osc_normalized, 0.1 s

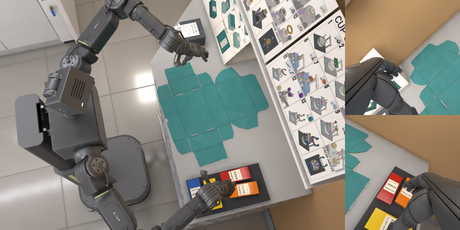R 528 -338 143, -11 28 -95, 99 -6 -13, 81, tips 13 -10 103, 18 89 104, 3 90 105, -11 90 102, -24 88 86. L 547 153 282, 0 0 -100, -100 0 0, 81, tips 13 10 103, 18 -89 104, 3 -90 105, -11 -90 102, -24 -88 86. Base. Camera 306 -514 1534, 7 34 -94, 97 -23 -1

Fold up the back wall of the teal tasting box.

[0.062, 0.171, -0.050, -0.072, -0.001, 0.088, -1.00, 0.000, 0.000, 0.000, 0.000, 0.000, 0.000, 0.000, 0.000, 0.000, 0.000, 0.000, 0.000, 0.000, 0.000, 0.000, 0.000, 0.003, 0.000, 0.000, 0.000, 0.000, -1.00, 0.000, 0.000, 0.000, 0.000, 0.000, 0.000, 0.000, 0.000, 0.000, 0.000, 0.000, 0.000, 0.000, 0.000, 0.000, 0.000, 0.000, 0.000]
